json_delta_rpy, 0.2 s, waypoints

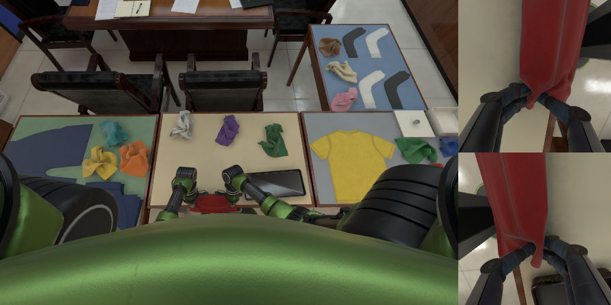R 220 -16 796, 0 0 -100, 100 0 0, 0, tips 0 -6 142, 12 9 145, -12 7 145. L 218 184 796, 0 0 -100, -100 -1 0, 0, tips 0 8 142, 12 -10 145, -12 -9 144. Base. Head 0 69. Camera 87 0 1808, 36 0 -93, 0 -100 0

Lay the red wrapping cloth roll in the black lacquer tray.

{"right": {"position": {"x": 2.2, "y": -0.8, "z": 7.4}, "thumb": {"thumb_x": 0.0, "thumb_y": 7.7, "thumb_z": -3.3}, "index": {"index_x": 0.0, "index_y": -8.2, "index_z": -3.3}, "middle": {"middle_x": 0.0, "middle_y": -7.9, "middle_z": -3.2}}, "left": {"position": {"x": 2.2, "y": 0.2, "z": 7.4}, "thumb": {"thumb_x": 0.0, "thumb_y": -6.6, "thumb_z": -3.0}, "index": {"index_x": 0.0, "index_y": 6.4, "index_z": -2.3}, "middle": {"middle_x": 0.0, "middle_y": 5.4, "middle_z": -2.2}}}
